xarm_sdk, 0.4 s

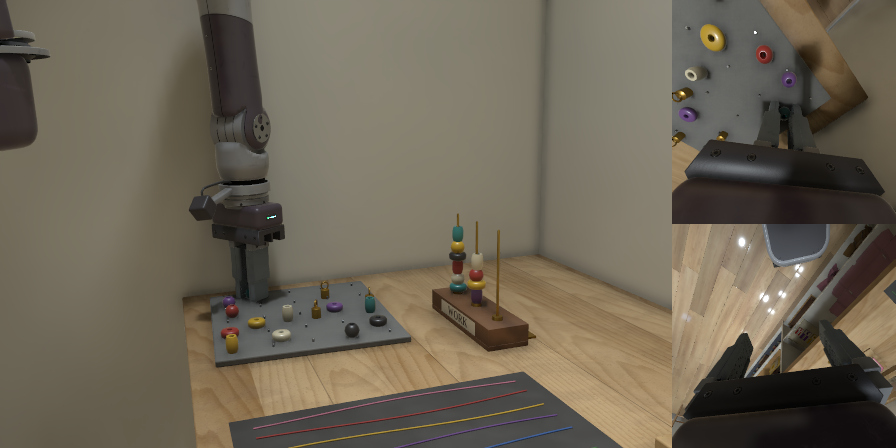R 325 -126 221, 0 0 -100, 0 100 0, 94. L 74 532 21, 0 -1 -100, -98 18 -1, 17. Base. Camera 590 -124 291, -49 85 -21, 87 49 -4
right.set_servo_cartesian([325.4, -126.0, 221.2, -179.9, -0.1, -180.0])
right.set_gripper_position(850)
left.set_servo_cartesian([74.2, 532.2, 21.5, -179.7, -0.5, -100.3])
left.set_gripper_position(151)
base.move(0.0, 0.0, 0.0)

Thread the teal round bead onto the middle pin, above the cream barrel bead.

right.set_servo_cartesian([325.1, -126.0, 221.2, -180.0, 0.0, -180.0])
left.set_servo_cartesian([84.1, 533.5, 54.7, -179.7, -0.5, -102.2])
left.set_gripper_position(125)
